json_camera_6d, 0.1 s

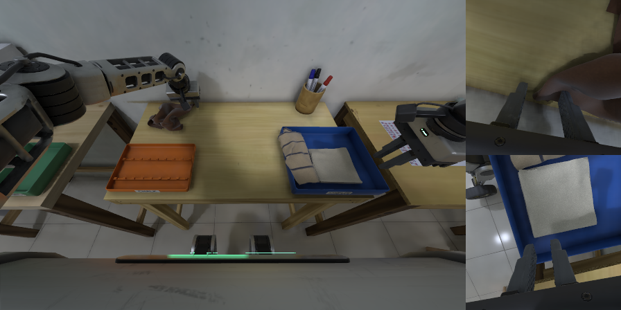R 375 12 386, -9 50 86, 1 -87 50, 20. L -178 -214 660, 1 20 98, -100 5 0, 42. Base. Head 0 56. Camera 447, 0 -56 -83
{"right": {"position": [0.375, 0.012, 0.386], "rotation": [-0.996, -0.049, -0.071, 0.007, -0.866, 0.500], "gripper": 0.020}, "left": {"position": [-0.178, -0.214, 0.660], "rotation": [0.053, 0.978, -0.201, -0.999, 0.053, -0.004], "gripper": 0.042}, "base": [0.000, 0.000, 0.000], "head": [-0.001, 0.980]}

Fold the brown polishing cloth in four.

{"right": {"position": [0.375, 0.012, 0.386], "rotation": [-0.996, -0.049, -0.071, 0.007, -0.866, 0.501], "gripper": 0.020}, "left": {"position": [-0.178, -0.213, 0.663], "rotation": [0.052, 0.978, -0.201, -0.999, 0.053, -0.004], "gripper": 0.042}, "base": [0.000, 0.000, 0.000], "head": [-0.003, 0.978]}
